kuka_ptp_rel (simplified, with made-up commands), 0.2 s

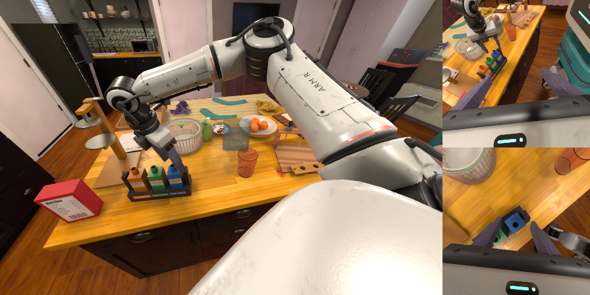R joints 115 23 -119 87 -74 83 136, 512 -175 161, 4 -22 -97, -98 -18 1, 74. L joints 66 61 -33 117 -57 85 -30, 368 136 340, 2 -75 -66, -100 0 -3, 128. Torso joints 385. Base. Head -42 40. Camera 133 -57 531, 57 -52 -64, -67 -74 0

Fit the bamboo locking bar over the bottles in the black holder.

R: PTP_REL {A1 3.21, A2 4.28, A3 0.27, A4 3.99, A5 0.51, A6 1.93, A7 -0.42}
